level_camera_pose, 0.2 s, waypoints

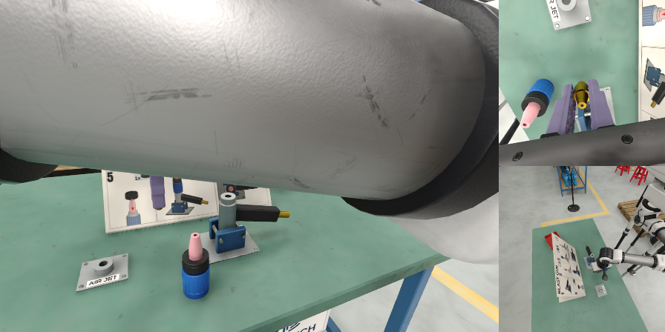R -153 233 400, -1 100 1, -41 -1 91, 17. Base. Camera 373, 2 37 93, 100 -6 0
R462558350499600501459499591017 B500500500

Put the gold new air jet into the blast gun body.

R474552355500600501459499591000
